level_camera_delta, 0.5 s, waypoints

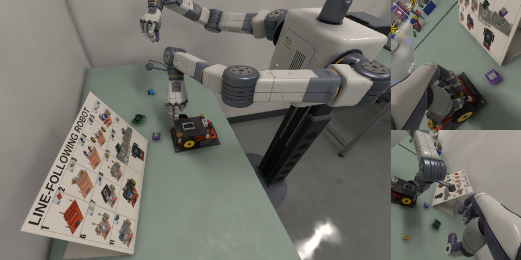R -162 370 856, -4 94 -34, -12 -34 -93, 27, tips 17 18 106, 16 76 107, 6 44 74, -10 40 66, -22 39 59. L -64 549 598, 2 100 -2, -9 2 100, 11, tips 14 -33 124, 24 -58 125, 6 -60 125, -10 -43 56, -22 -41 51. Base. Camera 657, 3 73 68, 100 -4 0

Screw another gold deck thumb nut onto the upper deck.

R500500500t500500500m500500500r500500500l501500500 L504505498499491500489t501494498i499505498m500502499r500500500l500500500 B500500500
